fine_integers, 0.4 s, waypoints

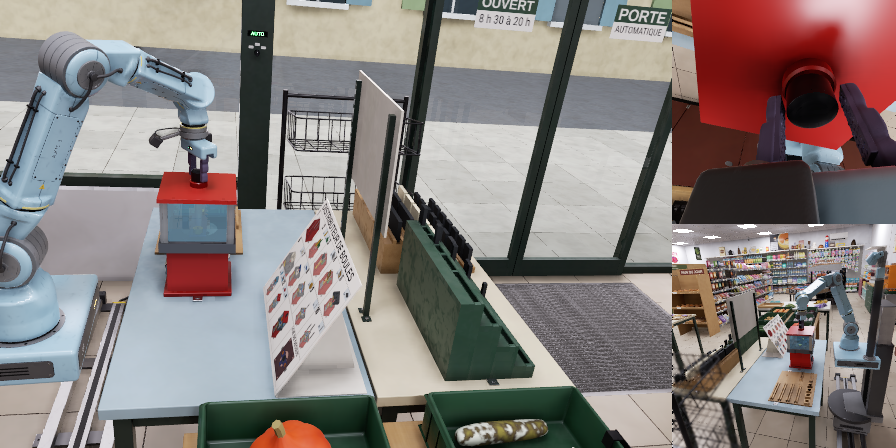R 421 251 1105, 0 1 -100, 49 -87 0, 43. Base. Camera 422 -1161 1625, 23 88 -42, 97 -22 9
42105,25116,110512,-30357,-7882,-54,4282,0,0,0

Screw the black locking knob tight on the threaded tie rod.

41064,23684,110510,-24566,-19489,-3,4282,-3,-5,-1
